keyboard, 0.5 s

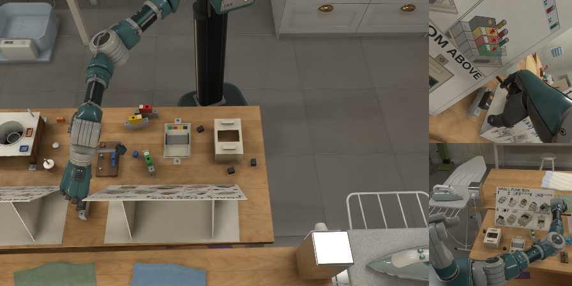R -380 1071 419, -34 94 0, 0 0 -100, 45, tips 15 5 125, 15 88 126, 6 44 74, -10 40 66, -21 39 60. Base. Camera 1172, 2 87 49, 100 -2 0

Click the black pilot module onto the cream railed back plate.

> a4 f6 s3 e1
